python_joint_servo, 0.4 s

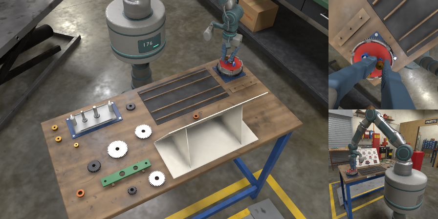R joints -25 41 102 0 36 -95, 532 239 87, 0 0 -100, -87 -50 0, 17. Torso joints 274. Base. Camera 1384 -624 1084, -55 32 -77, 52 86 -1
arm.servo_j([-0.443, 0.723, 1.786, 0.004, 0.626, -1.653])
arm.gripper.move(0.017)
torso.move(0.274)
base.move(0.000, 0.000, 0.000)

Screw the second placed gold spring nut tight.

arm.servo_j([-0.456, 0.727, 1.775, 0.004, 0.628, -0.705])
arm.gripper.move(0.000)
